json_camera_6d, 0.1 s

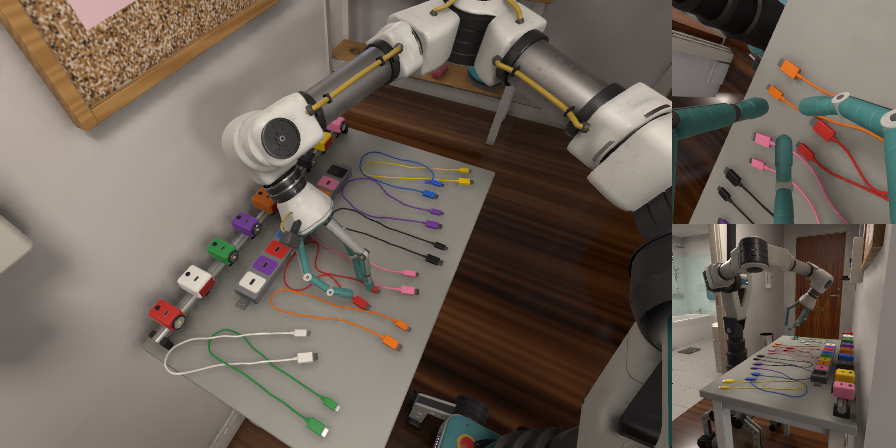R 39 102 631, 52 74 43, -65 2 76, 30, tips 0 -21 200, 18 10 200, -18 10 200. Base. Camera 681, -4 -62 -79
{"arm": {"position": [0.039, 0.102, 0.631], "rotation": [-0.552, 0.669, -0.498, -0.654, 0.023, 0.756], "gripper": 0.030, "thumb": [0.000, -0.021, 0.200], "index": [0.018, 0.010, 0.200], "middle": [-0.018, 0.010, 0.200]}, "base": [0.000, 0.000, 0.000]}

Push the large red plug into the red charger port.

{"arm": {"position": [0.037, 0.129, 0.653], "rotation": [-0.581, 0.650, -0.489, -0.558, 0.119, 0.821], "gripper": 0.029, "thumb": [0.000, -0.022, 0.200], "index": [0.018, 0.010, 0.200], "middle": [-0.018, 0.010, 0.200]}, "base": [0.000, 0.000, 0.000]}
